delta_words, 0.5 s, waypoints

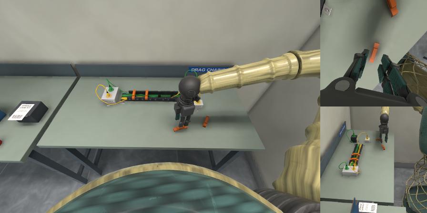R 113 577 396, -1 100 0, 28 0 -96, 36. Base. Head -8 50. Camera 668, 0 76 65, 100 0 0

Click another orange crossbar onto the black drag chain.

R right 3 down 56 near 1 tipaway 0 B500500500 E500500
